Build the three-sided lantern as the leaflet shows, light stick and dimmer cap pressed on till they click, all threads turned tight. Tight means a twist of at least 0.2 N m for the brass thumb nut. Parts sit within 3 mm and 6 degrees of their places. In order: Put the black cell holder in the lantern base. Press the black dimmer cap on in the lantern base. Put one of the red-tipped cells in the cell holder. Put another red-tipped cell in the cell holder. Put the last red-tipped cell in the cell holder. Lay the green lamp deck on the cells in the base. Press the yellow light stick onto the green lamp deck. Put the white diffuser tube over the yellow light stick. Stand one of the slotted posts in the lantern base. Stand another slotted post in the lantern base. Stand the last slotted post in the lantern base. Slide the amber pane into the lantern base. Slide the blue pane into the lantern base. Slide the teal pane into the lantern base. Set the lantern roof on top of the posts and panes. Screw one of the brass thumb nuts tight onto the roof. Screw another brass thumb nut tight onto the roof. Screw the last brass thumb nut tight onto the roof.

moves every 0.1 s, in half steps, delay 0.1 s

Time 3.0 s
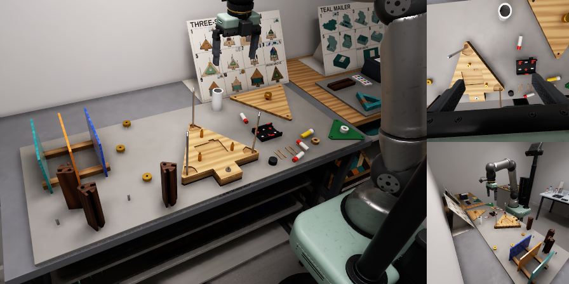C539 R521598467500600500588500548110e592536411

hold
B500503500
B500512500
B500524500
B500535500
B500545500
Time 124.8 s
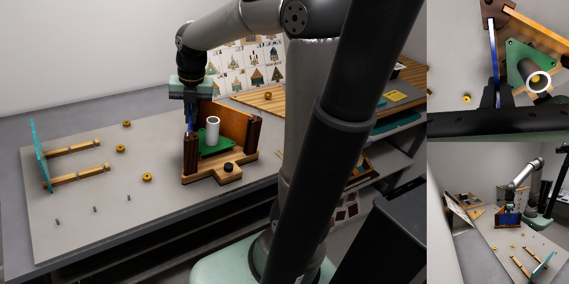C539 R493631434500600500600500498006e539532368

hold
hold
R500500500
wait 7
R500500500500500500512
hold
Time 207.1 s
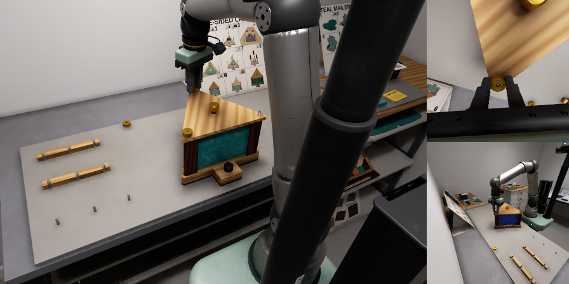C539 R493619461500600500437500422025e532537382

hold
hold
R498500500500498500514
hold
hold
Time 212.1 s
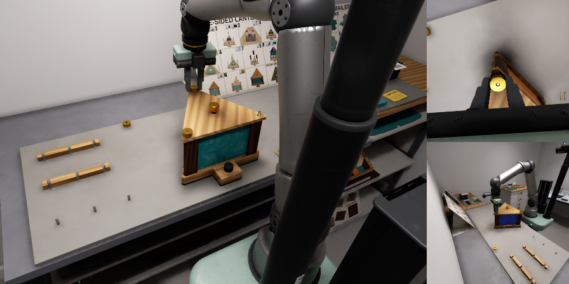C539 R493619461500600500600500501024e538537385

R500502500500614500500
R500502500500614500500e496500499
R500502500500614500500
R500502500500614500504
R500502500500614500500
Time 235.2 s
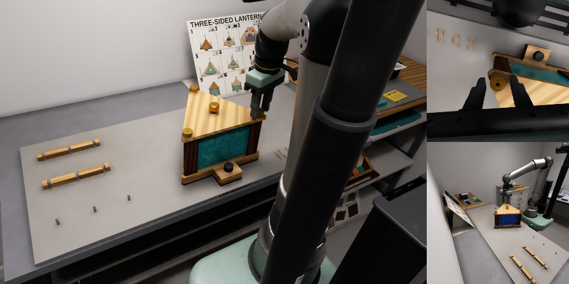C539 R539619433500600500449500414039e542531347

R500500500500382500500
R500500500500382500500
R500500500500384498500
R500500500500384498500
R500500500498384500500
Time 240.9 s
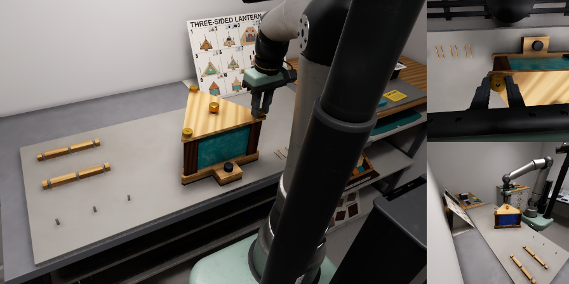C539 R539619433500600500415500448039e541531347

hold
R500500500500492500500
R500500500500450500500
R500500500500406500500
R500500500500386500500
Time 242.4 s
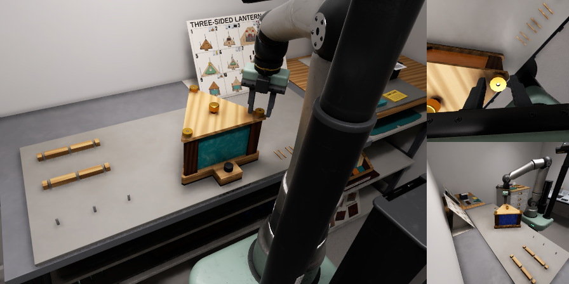C539 R539619433500600500600500503039e546530347

R500500500498384500500
R500500500500384500500
R500500500502384500500
R500500500500382500500
R500500500500382498500
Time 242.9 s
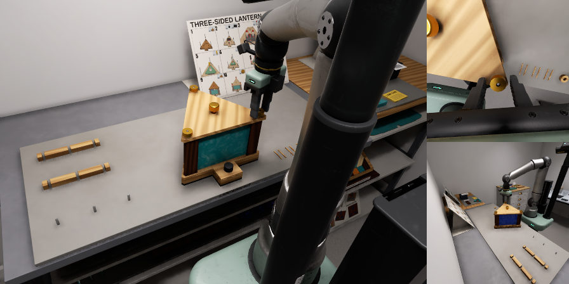C539 R539619433500600500552500586039e548530348

R500500500500384500500
R500500500500384500500
R500500500500384500500e498500499
R500500500500386500500
R502500500500404500500
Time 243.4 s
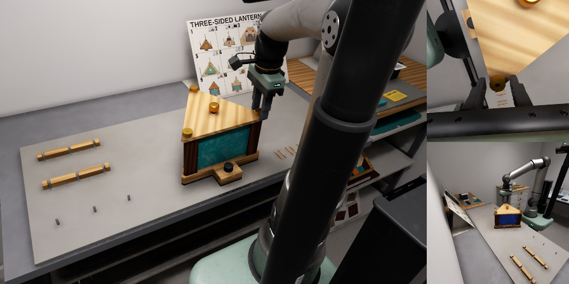C539 R539619433500600500446500584039e548530348

R500500500500428500479
R500500500500460500500
R500500500
hold
R500500500500508500500
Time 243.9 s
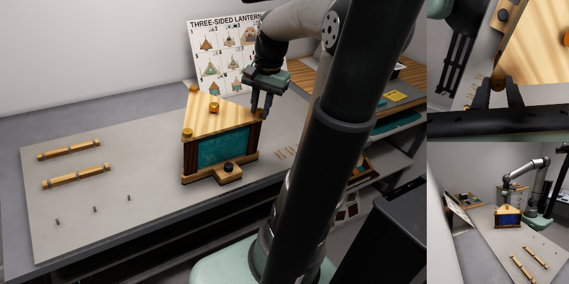C539 R539619433500600500414500552024e549530348

R500500500500548500493
R500500500500592500500
R500500500500610500500
R500500500500612500500
R500500500500614500500
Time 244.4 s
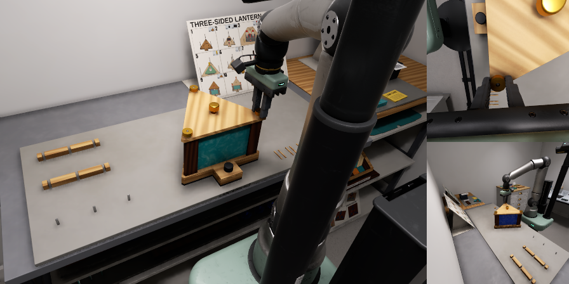C539 R539619433500600500466500594024e548530348

R500500500500614500500
R500500500500612500500
R500500500500612500500
R500500500500612500500e489500497
R500500500500612500500
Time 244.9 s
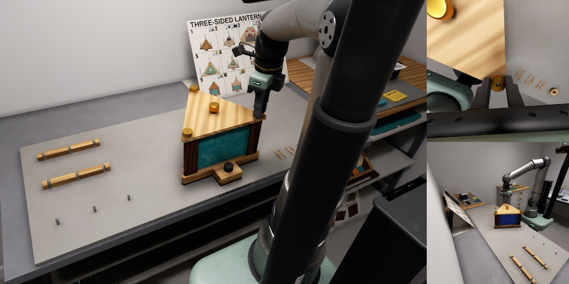C539 R539619433500600500575500567024e547530348

R500500500500614500500
R500500500500612500500
R500500500500612500500
R500500500500612500500
R500500500500612500500
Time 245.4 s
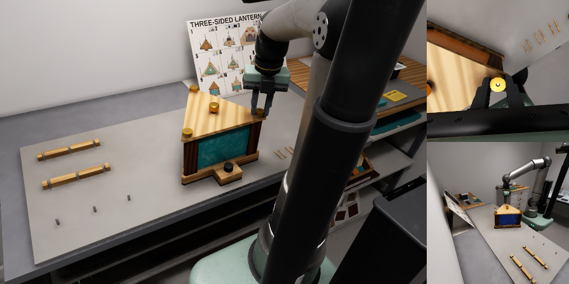C539 R539619433500600500594500465024e545530348

R500500500500614500500
R500500500500614500500
R500500500500612500500e487500499
R500500500500612500500
R498500500500612500500
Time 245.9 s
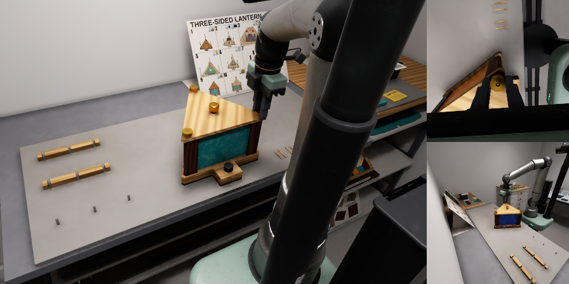C539 R539619433500600500524500403024e543530348

R498500500500612500500
R498500500500612500500
R498500500500614500500
R498500500500606500500
R500500500500564500500e487502499
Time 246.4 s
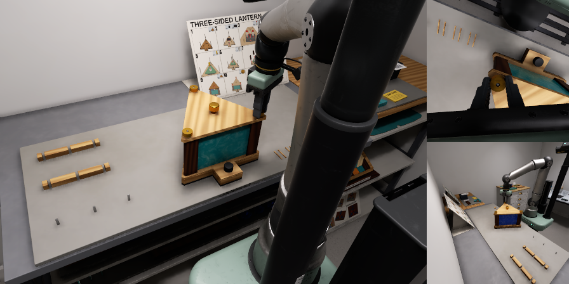C539 R539619433500600500420500439024e542531347

R500500500500522500500
hold
hold
R498500500500500500516
hold
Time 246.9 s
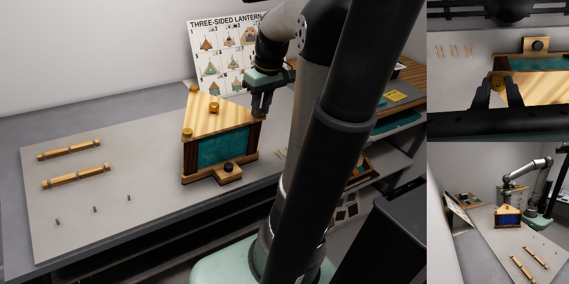C539 R539619433500600500415500448029e540531347

hold
hold
R502500500500492500500
R502500500500450500500
R500500500500406500500
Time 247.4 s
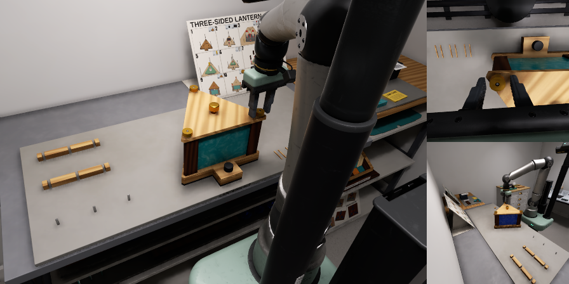C539 R539619433500600500425500434040e541531347

R500500500500388500500
R500500500500384500500
R500500500500382500500
R500500500500382500500
R500500500500384500500
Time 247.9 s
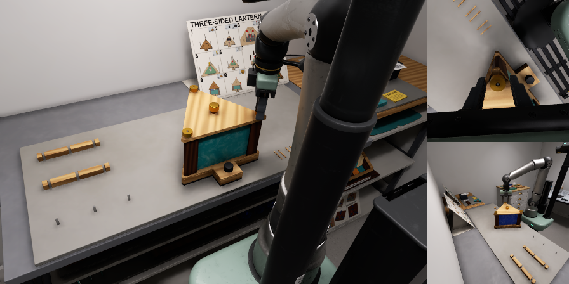C539 R539619433500600500514500401040e544530347

R500500500500384500500
R500500500500384498500
R500500500500384498500
R500500500500384500500
R500500500498382500500
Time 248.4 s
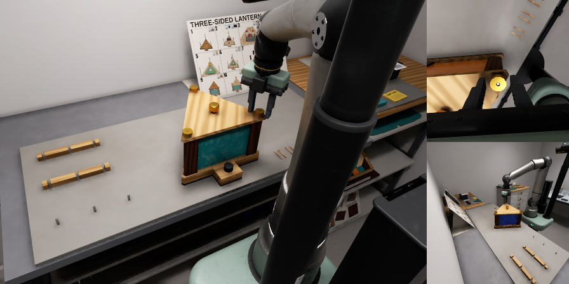C539 R539619433500600500595500469040e546530348

R500500500500382500500e499500502
R500500500500384500500
R500500500500384500500
R500500500500382500500
R500500500500382500500
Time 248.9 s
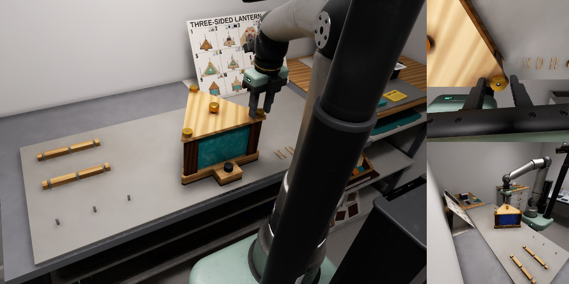C539 R539619433500600500569500572040e547530348

R500500500500384498500
R500500500500384498500
R500500500500384500500
R500500500500384500500
R500500500500388500500
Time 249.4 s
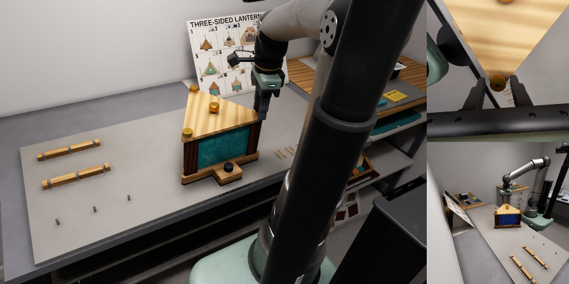C539 R539619433500600500455500589040e548530348

R500500500500408500500
R500500500500432500479
R500500500500464500500
hold
R500500500500498500500
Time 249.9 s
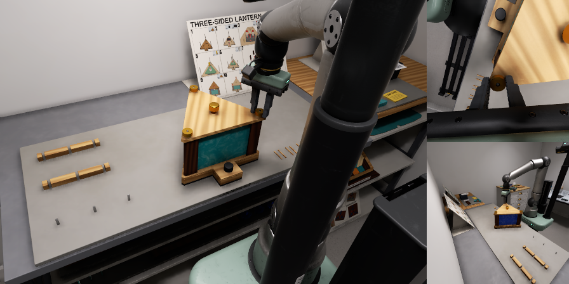C539 R539619433500600500416500554025e549530348

R500500500500508500500
R500500500500548500490
R500500500500590500500
R500500500500608500500e489502499
R500500500500612500500
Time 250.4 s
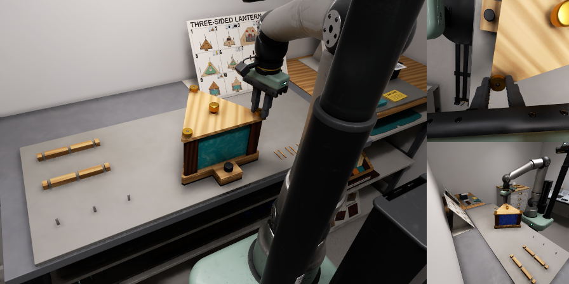C539 R539619433500600500458500591025e548530348

R500500500500612500500
R500500500500612500500
R500500500502614500500
R500500500502612500500
R500500500500612500500
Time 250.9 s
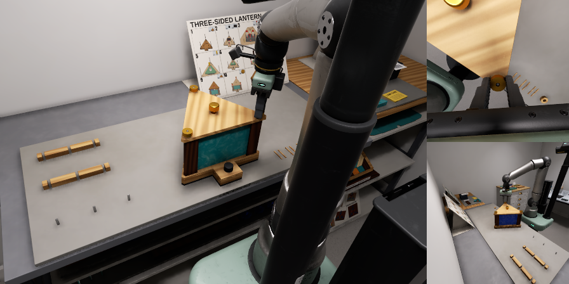C539 R539619433500600500552500586025e547530348

R500500500500612500500
R500500500502612500500
R500500500502612500500
R500500500500612500500
R500500500500612500500e487500499
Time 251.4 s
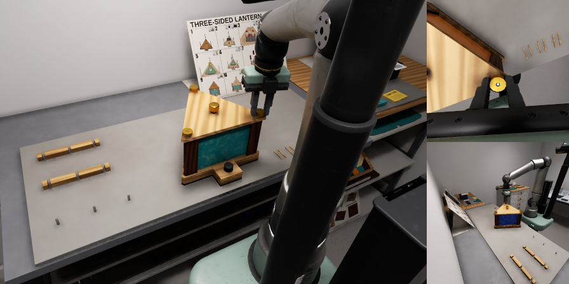C539 R539619433500600500599500485025e546530348

R500500500500612500500
R500500500500614500500
R500500500500612500500
R500500500500612500500
R500500500500612500500
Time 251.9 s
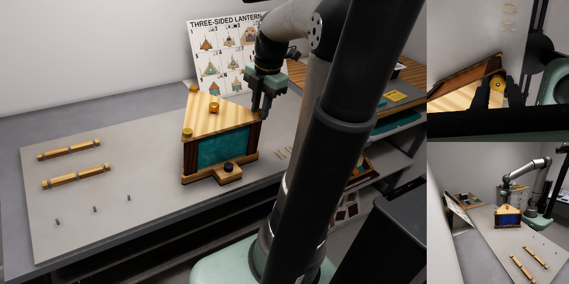C539 R539620433500600500544500410025e544530348

R500500500500612500500
R500500500500612500500
R500500500500612500500
R500500500500612500500e485502498
R500500500500604500500
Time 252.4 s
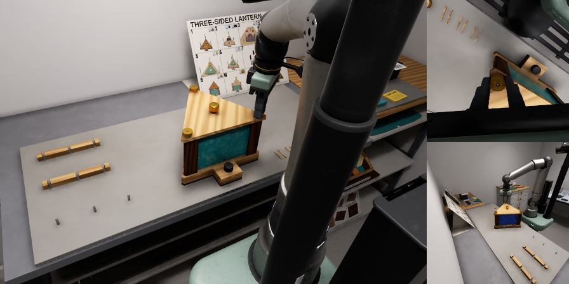C539 R539620433500600500433500425025e542531348

R500500500500564500500
R500500500500522500500
hold
hold
R500500500500500500514
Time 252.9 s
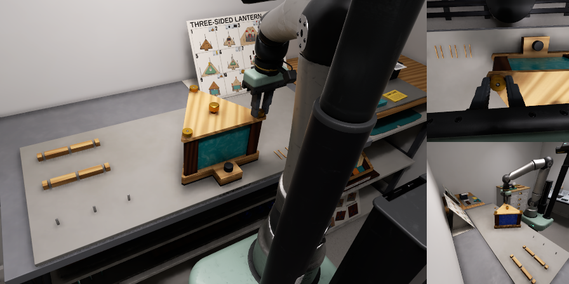C539 R539620433500600500415500447025e541531347

hold
hold
hold
R500500500500492500500
R500500500500450500500
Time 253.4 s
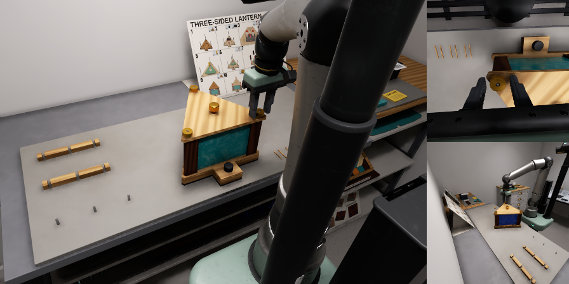C539 R539620433500600500415500447039e541531347

R500500500500406500500
R500500500500388500500
R500500500500384500500
R500500500500382500500
R500500500500384500500
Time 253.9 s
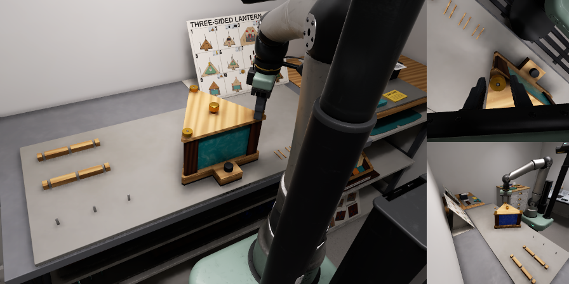C539 R539620433500600500491500400039e544531348

R500500500500384500500
R500500500500382500500
R500500500500384500500
R500500500500384500500
R500500500500384498500
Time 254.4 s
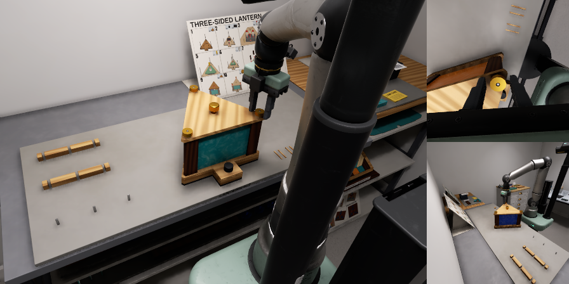C539 R539619433500600500591500459039e546530348

R500500500500384498500
R500500500500384500500e498498500
R500500500500382500500
R500500500500382500500
R500500500498384500500
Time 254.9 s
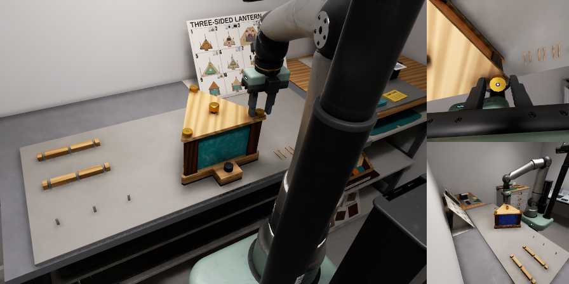C539 R539620433500600500583500555039e547530348

R500500500500384498500
R500500500500382500500
R500500500500382500500
R500500500500384500500
R500500498500384500500
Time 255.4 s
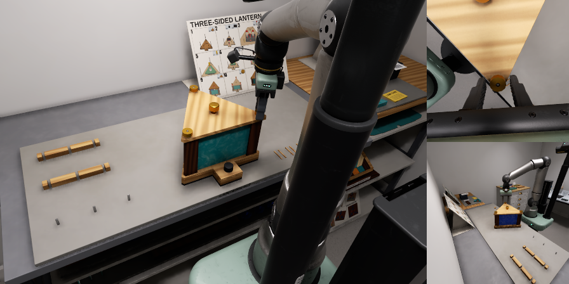C539 R539620433500600500486500599039e548530348

R500500500500388500500
R500500502500406500500
R500500500500432500461
R500500500500464500500
R500500500500488500500
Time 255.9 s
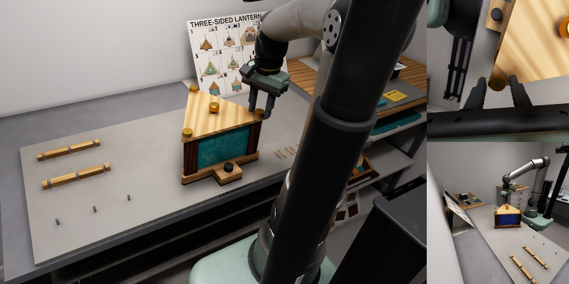C539 R539620433500600500417500555024e549530349

hold
hold
hold
R500500500500544500500
R500500500502586500500
R500500500502600500500
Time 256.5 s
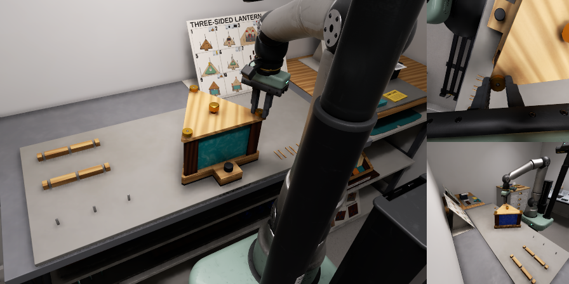C539 R539620433500600500437500577023e549530348

R500500500500600500500e489502497
R500500500500600500500
R500500500500602500500
R500500500500600500500
R500500500500600500500
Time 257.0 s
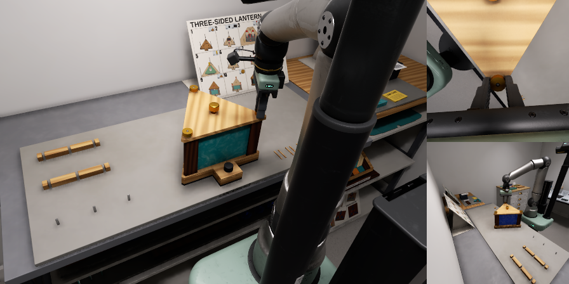C539 R539620433500600500528500596023e547530348

R500500500502602500500
R500500500502602500500
R500500500500600500500
R500500500500600500500
R500500500500600500500
